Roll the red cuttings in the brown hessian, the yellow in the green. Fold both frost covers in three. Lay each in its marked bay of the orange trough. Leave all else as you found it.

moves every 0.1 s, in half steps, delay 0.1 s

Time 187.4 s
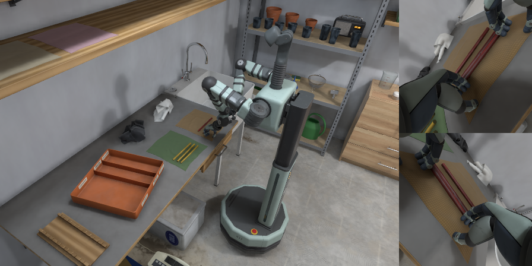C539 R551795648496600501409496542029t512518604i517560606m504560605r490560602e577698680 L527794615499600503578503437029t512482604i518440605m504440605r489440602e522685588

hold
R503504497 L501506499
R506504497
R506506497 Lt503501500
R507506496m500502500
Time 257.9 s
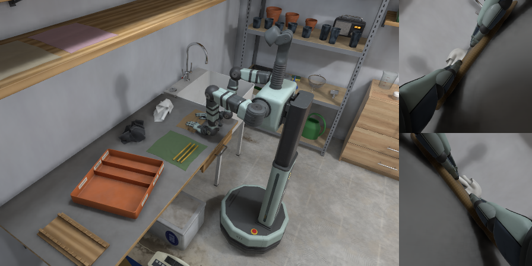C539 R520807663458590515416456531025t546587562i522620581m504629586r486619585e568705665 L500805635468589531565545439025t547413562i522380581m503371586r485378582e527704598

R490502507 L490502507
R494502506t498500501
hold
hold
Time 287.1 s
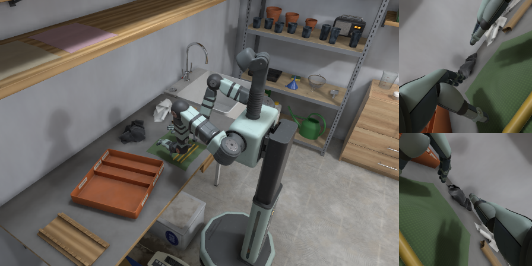C539 R477786594459590514415457529025t546587562i522620582m504629586r485622582e530684593 L456784566468590529566544439081t515510603i518411604m504410605r490409602e486683522

Rt515453530i497481517m499478516r502488511
Rt491430538i496474518m500467517r503479516
Rt453421530i497481512m500469512r503475515
Rt455444515i498486507r502483509
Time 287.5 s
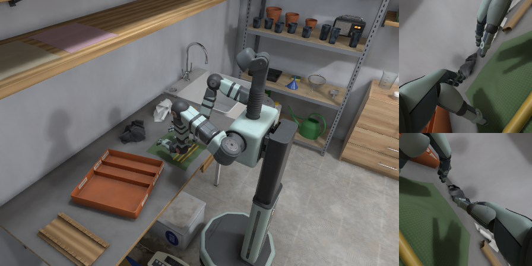C539 R477786594459590514415457529046t563547589i520603597m503609600r487611592e530684593 L456784566468590529566544439081t513511603i518411604m504410605r490410602e486683522

Rt466468502r501488505
Rt486487497r501494502
Rt493496499i500498501m500498500r501495501 Lt500498500i500501500m500502500r500502500
R507494499500500497500m500498500 L506496497499500499500
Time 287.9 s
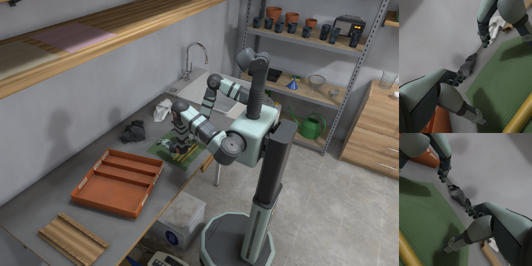C539 R477786594459590514415457529081t515491604i518589604m503590605r489591602e530684593 L456784566468590529566544439081t513511603i518411604m504410605r490410602e486683522

R514490497497502494500t498502500m500499500 L510490493496498496500t500496501r500501500
R521486496496504493500t499502501i500497501m500496500r500497500 L514486489493498493500i500502501r500503500
R526484495496506490500t500507501i500496501r500494500 L519484485492496491500t500495501i500504501m500502500r500501500
R528482495496506487500t500502501i500499500m500499500r500499500 L520482483493496490500i500505501m500505500r500504500
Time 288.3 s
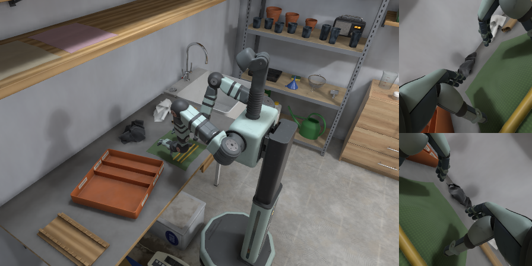C539 R479784594463592513414461531081t513492604i518588605m503588605r490588602e531681595 L457782565470592526568540438081t513507604i518412605m504412605r490412602e486681520

R528484495496506487500t500504500i500498500m500498500r500497500 L520484483492496489500t500496500i500505500m500506500r500505500
R530486493495506489500t500504500i500496500m500495500r500495500 L520486483490496490500t499496500i500504500m500506500
R530488493495504489500i500494500 L521488482490496490500i500501500m500501500r500505500
R530490491496504487500t500504500i500495500m500495500r500494500 L523490483492498491500t500485501i500507501m500504500r500506500
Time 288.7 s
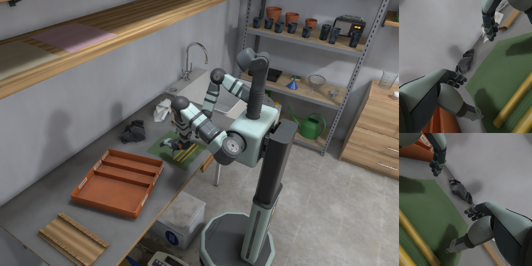C539 R485781593472595512412470536074t513497605i518583605m503584605r490583602e534676597 L462779561477595520573530438071t513502604i517419605m504418605r490417602e487675517

R530492491497504489500t499504500i500496500m500495500r500495500 L523490483492498491500t500497500i500502500r500501500
R528492489496504490500i500495500m500495500r500494500 L523494481492498491500t500496500i500503500m500505500r500503500
R527494488496504490500t500504500i500495500m500495500r500495500 L523494483494498491500t500500499i500502499m500505500r500505500
R526496486494502491500t500504500i500496500m500495500r500495500 L524496485494498491500t500496500m500505501r500505500
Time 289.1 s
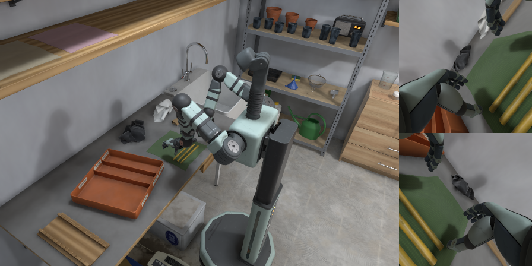C539 R492779591481598509411479540062t512502605i517576605m503577605r490575602e536672596 L467778557484598513576521438060t513495605i517423606m504422605r490422602e488670516

R526498486494500491500t500504500i500495500m500495500r500495500 L523496483494498491500t500496500i500504500m499505500r500505500
R526498486496500493500t500503500i500495500m500495500r500495500 L524498482494500494500t500495500i500505500m499505500r500505500
R526500483496500493500t500504500i500495500m500495500r500495500 L526500483494500494500t500496500i500506500m500505500r500505500
R526504481496500493500t500507500i500495500m500495500r500495500 L526502483496500493500t500496500m500505500r500505500
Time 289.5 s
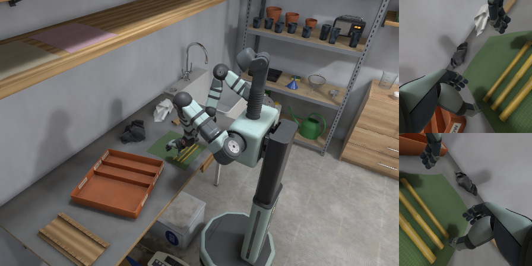C539 R497779588487599506410486541053t512506605i517571605m504572605r490570602e537670596 L472777554489599509577515438051t513491605i517427605m503428605r490428602e489668515

R526506481497500494500t500504500i500495500m500495500r500495500 L526504483496500493500t500496500i500505500m500505500r500505500
R526508483497500494500t500506500i500495500m500495500r500495500 L527508482494500494500i500505500m500505500r500505500
R526510483496500493500i500495500m500495500r500495500 L527510485496500496500t500496500i500506500m500505500r500505500
R526514483497500494500t500507500i500495500m500495500r500495500 L528512486497500494500t500496500i500505500m500505500r500505500
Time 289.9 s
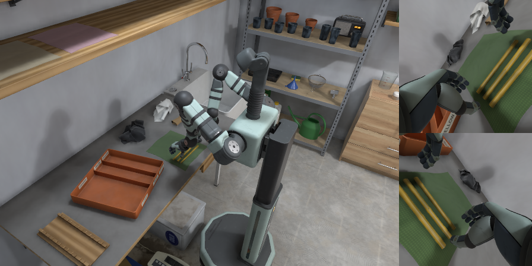C539 R502780585491600503409491541041t513511605i517565605m504566605r490564602e536670594 L477779550494600506578509438041t513487604i517433605m503434605r490434602e490667516

R527516482497500494500t500505500i500495500m500495500r500495500 L528514486497500494500t500495500i500505500m500505500r500505500
R526516481t500505500i500495500m500495500r500496500 L527516485497500494500i500505500m500505500r500505500
R524516482497500497500t500505500i500495500m500495500r500496500 L527516485t500496500i500505500m500505500r500505500
R520514483497500497500t500505500i500495500m500495500r500496500 L524514488499500496500t500496500i500505500m500505500r500505500
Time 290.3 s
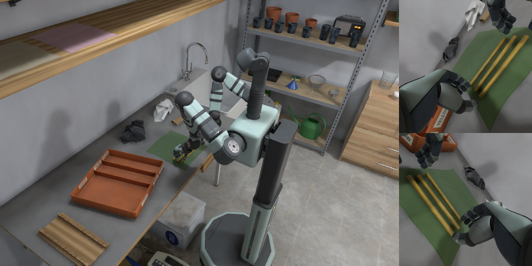C539 R508784581496600501409496542029t513518605i517559605m504560605r490558602e534672592 L483782547498600504578504438030t513482605i517440605m503440605r490440602e491669518

R517512489t500506500m500495500 L520510492t500496500i500505500m500505500r500505500
R510508493t500507498i500496499m500498499 L511506495t500495500
Rt500501500i500499500m500499500r499500500 Lt500494499i500503499m500502499
Rt500501500r499500500 Lt501486496i500508498m500504499
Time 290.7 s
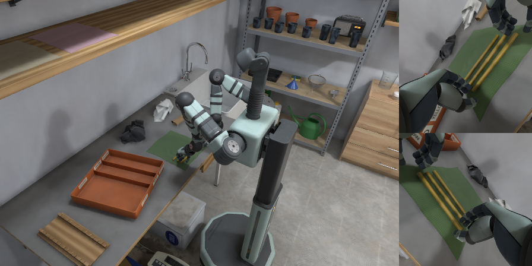C539 R511786579497600499409498542017t513524605i517554605m504554605r490555602e532675590 L487785546500600503578502438020t513478605i517446605m503445605r490446602e491672521

Lt500499500i501500500m500501500
Rm500499500 Lt500497499i500501500m500501500
Lt499506502i500496501m500498501
L503500500
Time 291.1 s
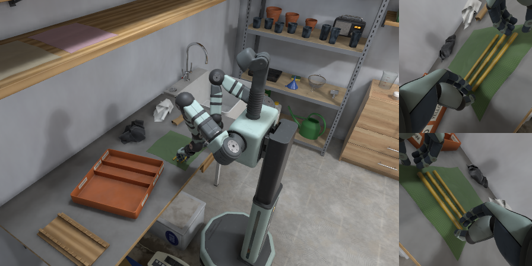C539 R511786579497600499409497542016t513525605i517554605m504554605r489555602e532675590 L487785545500600503578502438011t513471603i518448605m503448605r490446602e491672521

hold
hold
R504504496 L507504499
R506510494500500497500 L509508497
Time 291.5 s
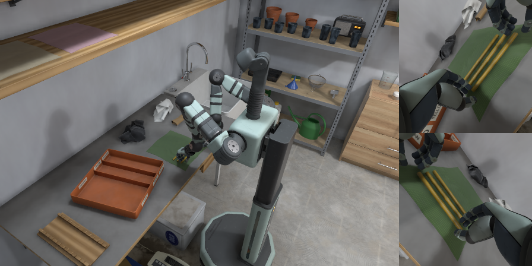C539 R511787578497600499409497542016t513525605i517554605m504553605r489555602e531675589 L487785546500600503578502438016t512475605i518446605m503446606r490446602e492672521

R509516494 L509514497
R509520494e490526501 L509520494
R509522494e489530503 L509522494
R506522494t500498500i500501500m500502500r500501500 L506520497t500501500i500499500m500499500r500498500
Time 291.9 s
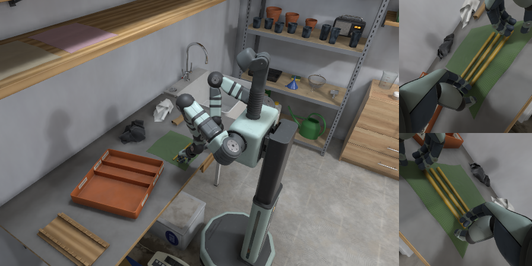C539 R512790578498600499409499542016t513525605i517554605m504553605r489555602e530678589 L488789545500600503578502438016t512475605i518446605m503446606r490446602e492676523

R503518497i500502500 L504518499t500502500i500498500m500498500e491522503
R500512500i500501500 L503514500t500501500i500499500m500499500e483520494
R500508500t500497500i500503500m500503500r500503500 L499506501t500504500i500497500m500497500r500497500e485512490
R497504500t500499500i500501500m500501500r500501500 L499504501t500502500i500499500m500499500r500499500e490506493
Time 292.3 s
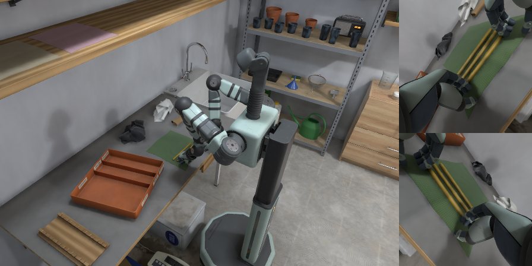C539 R512794578498600499409499542020t512523605i517556605m504556605r489556602e528683589 L488792545500600503578502438019t512477605i518445605m503444606r490444602e489681524

R497502500500502500500t500496500i500504500m500505500r500504500 L499502501t500505500i500496500m500496500r500496500
R497500503t500499500i500501500m500503501r501501500 L497500503t500501500i500499500m500498500r500499500
R497502503t500496500i500504500m500507501r501504500 L496500504t501504500i500496500m500494500r500496500
R494500503t500499500i500501500m500504501r500501500 L496500504t501501500i500499500m500496500r500499500
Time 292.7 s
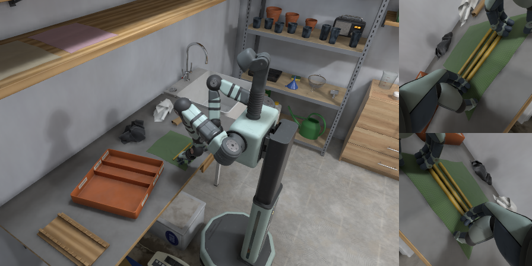C539 R511795578498600499409498542025t512520605i517558605m504558605r490559602e528683590 L487793546499600503578502438025t512480605i518442605m503442605r490441602e489681523

R496500501t500496500i500504500m499508501r500504500 L497500503t500504500i500496500m500493500r500496500
R496500501t500499500i500501500m499504501r500501500 L496500501t500501500i500499500m500496500r500499500
R497500503t500496500i500504500m500507500r500504500 L494500503t500504500i500496500m500494500r500496500
R496500504t500499500i500501500m500503500r500501500 L496500504t500502500i500498500m500499500r500498500
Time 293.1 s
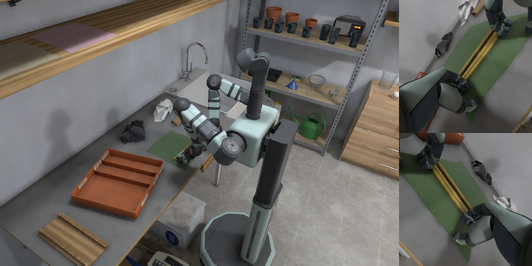C539 R510795579498600499409499542032t512518605i517561606m503563606r490562602e529683591 L486793546500600503578502438032t513482605i518439605m503436605r490438602e488681523

R494500503t500495500i500504500m500506500r500504500 L496498504t500505500i500495500m500498500r500495500
R494500503t500498500i500501500m500502500r500501500 L496498504t500502500i500498500m500501500r500498500
R494500503t500495500i500504500m500505500r500504500 L494500503t500505500i500496500m500497500r500496500
R494498503t500498500i500501500m500502500r500501500 L494500503t500501500i500499500m500499500r500499500
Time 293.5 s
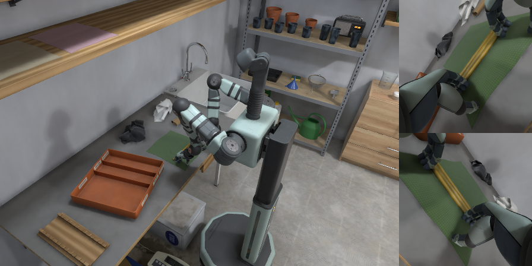C539 R509795580498600499409499542039t512515605i517564606m503568605r490565602e529683592 L485793547500600503578502438039t512486605i518435605m503435605r490435602e488680522

R494498503t501495500i500505500m500505500r500505500 L496500504t500504500i500496500m500496500r500496500
Rt501493500i500507500m500508500r500507500 L497498503499500499500t500507500i500493500m500492500r500493500
R500500500i500507500r500507500 Lm500491500
Rm500502500
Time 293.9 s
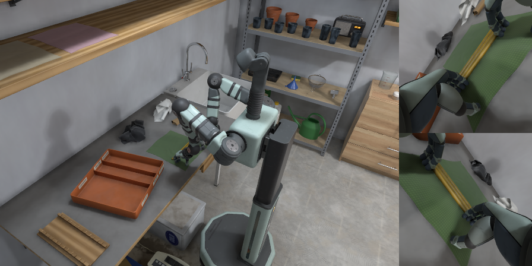C539 R508795581498600499409499542051t513509605i517570606m503574605r490571602e530682593 L483793548500600502578501438050t512491605i518430605m503429605r490429603e487680521

Rt500498500m500498500 L503500500m500499500
hold
hold
Lm500501500
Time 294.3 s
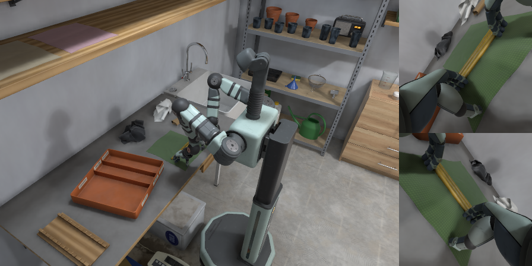C539 R508795581498600499409499542055t513506605i518573606m503574605r490573602e530682593 L483793548500600502578501438055t512494605i518427605m503426605r490426602e487680521

hold
hold
hold
R504500496499498499500 L504500496
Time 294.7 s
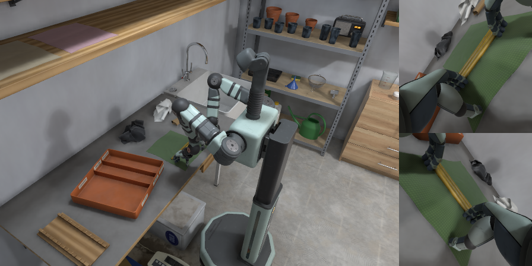C539 R508795581498600499409499542055t513506605i518573606m503574605r490573602e530682593 L483793548500600502578501438055t512495605i518427605m503427605r490426602e487680521

R509500494497498500500 L507502493
R507500496
L506500497
hold
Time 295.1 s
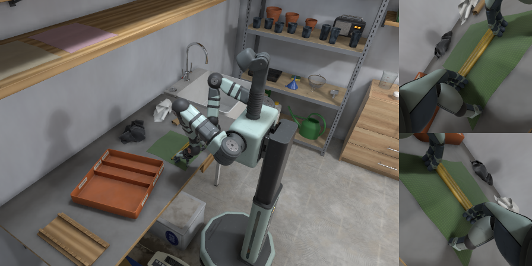C539 R509795580498600498409499542055t513506605i518573606m503574605r490573602e530683594 L484793547500600502578501438055t512495605i518427605m503426605r490426602e487680521

hold
Lm500501500
R501502499 L501502499
R501504499 Lm500502500
R501504499 L503504500
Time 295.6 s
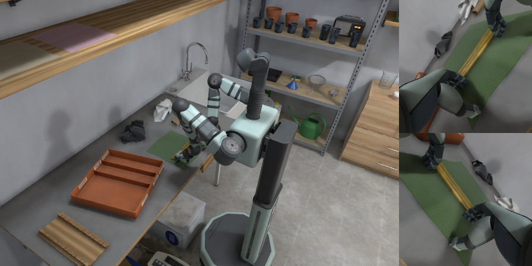C539 R508795580498600498409499542055t513506605i518573606m503573605r490573602e530683594 L484793547500600502578501438056t512495605i518427605m503426605r490426602e487681521

R501506499
L501504499500500500500m501502501
Rm501500500
hold
Lt500499500
L504506499
